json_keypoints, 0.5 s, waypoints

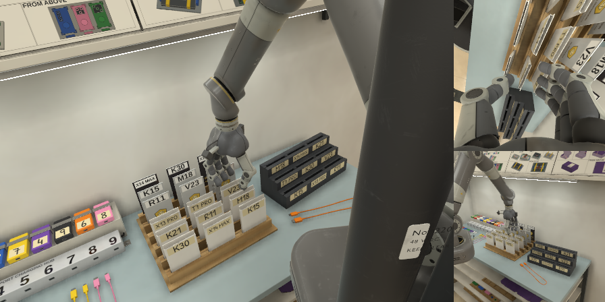R 479 276 217, 4 4 -100, 67 74 5, 46, tips 0 -43 176, 30 26 178, 0 26 178, -30 26 178. Camera -204 263 735, 85 2 -53, -5 -99 -11
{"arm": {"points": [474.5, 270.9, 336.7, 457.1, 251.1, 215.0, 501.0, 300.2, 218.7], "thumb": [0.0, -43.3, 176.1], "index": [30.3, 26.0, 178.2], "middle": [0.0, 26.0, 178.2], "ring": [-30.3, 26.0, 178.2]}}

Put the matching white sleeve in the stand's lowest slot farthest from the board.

{"arm": {"points": [437.8, 336.3, 308.7, 431.0, 332.1, 187.7, 461.0, 351.5, 190.6], "thumb": [0.0, -22.1, 175.2], "index": [30.3, 15.6, 177.7], "middle": [0.0, 15.6, 177.7], "ring": [-30.3, 15.6, 177.7]}}
